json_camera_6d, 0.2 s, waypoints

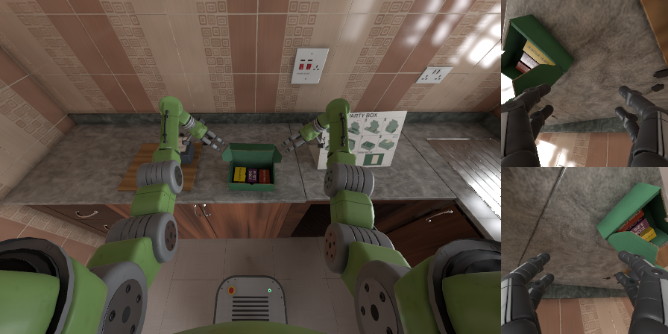R 212 -115 826, -45 36 82, -73 37 -57, 100, tips 18 -58 147, 18 58 147, -18 58 147, -18 -57 147. L -185 -124 835, 47 39 80, -69 -41 60, 100, tips 18 58 147, 18 -58 146, -18 -57 147, -18 58 147. Base. Head 0 52. Camera 1635, 0 -61 -79
{"right": {"position": [0.212, -0.115, 0.826], "rotation": [0.508, 0.856, -0.095, -0.735, 0.374, -0.566], "gripper": 0.100, "thumb": [0.018, -0.058, 0.147], "index": [0.018, 0.058, 0.147], "middle": [-0.018, 0.058, 0.147], "ring": [-0.018, -0.057, 0.147]}, "left": {"position": [-0.185, -0.124, 0.835], "rotation": [-0.559, 0.826, -0.072, -0.685, -0.411, 0.601], "gripper": 0.100, "thumb": [0.018, 0.058, 0.147], "index": [0.018, -0.058, 0.146], "middle": [-0.018, -0.057, 0.147], "ring": [-0.018, 0.058, 0.147]}, "base": [0.000, 0.000, 0.000], "head": [0.002, 0.907]}

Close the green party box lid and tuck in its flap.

{"right": {"position": [0.186, -0.113, 0.822], "rotation": [0.509, 0.856, -0.095, -0.735, 0.374, -0.566], "gripper": 0.100, "thumb": [0.018, -0.058, 0.147], "index": [0.018, 0.058, 0.147], "middle": [-0.018, 0.058, 0.147], "ring": [-0.018, -0.058, 0.146]}, "left": {"position": [-0.163, -0.121, 0.830], "rotation": [-0.558, 0.827, -0.072, -0.685, -0.411, 0.601], "gripper": 0.100, "thumb": [0.018, 0.057, 0.147], "index": [0.018, -0.058, 0.147], "middle": [-0.018, -0.058, 0.147], "ring": [-0.018, 0.058, 0.147]}, "base": [0.000, 0.000, 0.000], "head": [0.002, 0.907]}
